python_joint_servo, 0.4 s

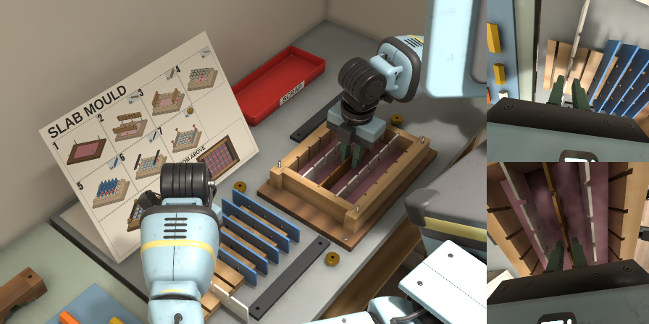R joints 118 22 -84 101 89 -95 -19, 479 -56 54, 1 0 -100, -99 -14 -1, 17. L joints 119 68 -83 109 -88 97 -130, 472 369 73, 0 0 -100, 15 -99 0, 17. Torso joints 372. Base. Camera -92 717 971, 55 -46 -70, -66 -75 -2
right.servo_j([2.054, 0.390, -1.472, 1.770, 1.551, -1.661, -0.336])
right.gripper.move(0.017)
left.servo_j([2.080, 1.178, -1.445, 1.902, -1.533, 1.689, -2.265])
left.gripper.move(0.017)
torso.move(0.372)
base.move(0.000, 0.000, 0.000)

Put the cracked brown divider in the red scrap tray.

right.gripper.move(0.000)
left.servo_j([2.076, 1.180, -1.446, 1.905, -1.536, 1.686, -2.263])
